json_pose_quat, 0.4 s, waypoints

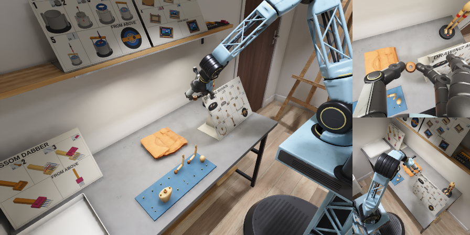R 684 215 315, 54 -16 -83, -28 -96 0, 25, tips 0 -27 176, 30 95 176, 0 21 178, -30 95 176. Base. Camera -63 919 880, 66 -49 -57, -63 -78 -6
{"arm": {"position": [0.684, 0.215, 0.315], "rotation": [0.040, 0.946, -0.138, 0.290], "gripper": 0.025, "thumb": [0.000, -0.027, 0.176], "index": [0.030, 0.095, 0.176], "middle": [0.000, 0.021, 0.178], "ring": [-0.030, 0.095, 0.176]}, "base": [0.000, 0.000, 0.000]}

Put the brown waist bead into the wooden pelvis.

{"arm": {"position": [0.736, 0.135, 0.345], "rotation": [0.049, 0.943, -0.156, 0.291], "gripper": 0.010, "thumb": [0.000, -0.021, 0.174], "index": [0.030, 0.094, 0.176], "middle": [0.000, 0.011, 0.175]}, "base": [-0.001, 0.000, 0.000]}
